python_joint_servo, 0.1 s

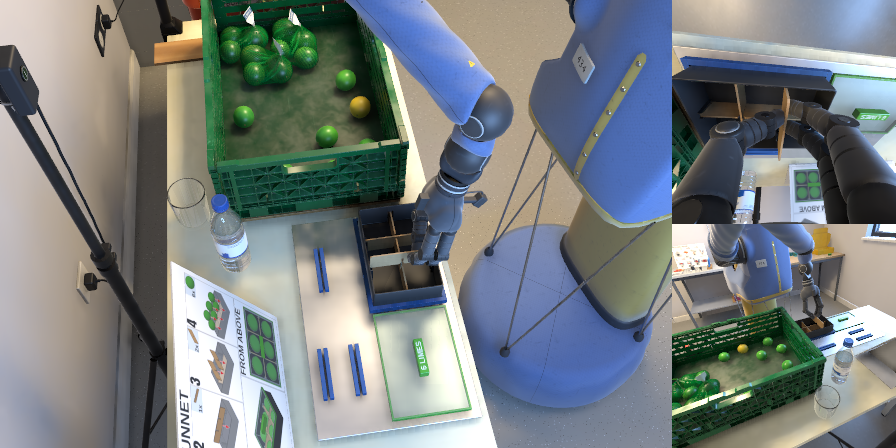R joints 113 8 -110 135 -70 -10 134, 517 71 92, 28 4 -96, 16 98 9, 0, tips 0 -9 176, 15 10 178, -15 10 178. Torso joints 560. Camera 881 712 1250, -17 -54 -83, -94 34 -3
arm.servo_j([1.971, 0.136, -1.920, 2.356, -1.220, -0.179, 2.346])
arm.gripper.move(0.000)
arm.move_thumb(0.000, -0.009, 0.176)
arm.move_index(0.015, 0.010, 0.178)
arm.move_middle(-0.015, 0.010, 0.178)
torso.move(0.560)

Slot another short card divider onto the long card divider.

arm.servo_j([1.950, 0.129, -1.935, 2.351, -1.219, -0.206, 2.346])
arm.move_thumb(0.000, 0.019, 0.160)
arm.move_index(0.015, -0.011, 0.167)
arm.move_middle(-0.015, -0.015, 0.167)
